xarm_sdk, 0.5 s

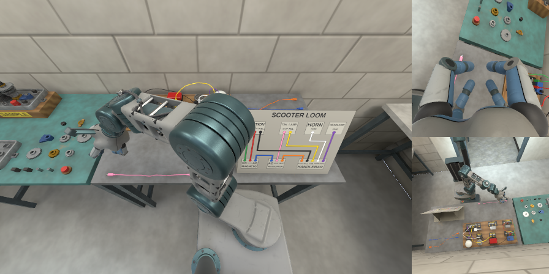R 294 546 1040, 12 58 -80, 92 -37 -14, 44, tips 0 -31 157, 31 0 158, 0 32 158, -32 0 158. Base. Head 2 56. Camera 11 165 1536, 56 2 -83, 3 -100 0
arm.set_servo_cartesian([293.5, 546.5, 1040.2, -170.2, -35.3, 62.2])
arm.set_gripper_position(232)
arm.move_thumb(0.0, -31.2, 157.5)
arm.move_index(31.2, 0.0, 157.6)
arm.move_middle(0.0, 31.5, 157.7)
arm.move_ring(-31.8, 0.0, 157.7)
base.move(0.0, 0.0, 0.0)
head.move(1.8, 56.3)

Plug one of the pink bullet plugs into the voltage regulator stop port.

arm.set_servo_cartesian([240.5, 590.1, 930.7, -144.2, -31.8, 37.8])
arm.move_index(31.3, 0.0, 157.6)
arm.move_middle(0.0, 31.6, 157.6)
arm.move_ring(-31.4, 0.0, 157.7)
